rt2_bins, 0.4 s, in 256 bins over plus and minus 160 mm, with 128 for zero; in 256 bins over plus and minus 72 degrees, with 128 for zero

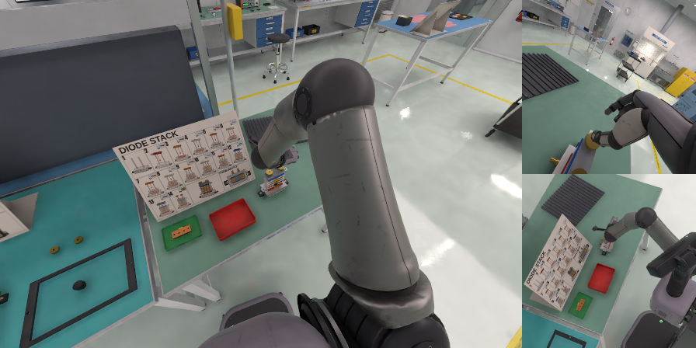R 538 -254 160, 37 -12 -92, 9 -98 17, 21, tips 12 16 104, 13 63 105, 5 36 62, -9 33 55. Base. Head -18 52. Camera 122 -24 673, 58 -19 -79, -31 -95 0

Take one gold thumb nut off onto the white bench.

0 127 137 119 140 158 63 188 128 128 128 128 128 128 128 128 128 128 128 128 128 128 128 128 128
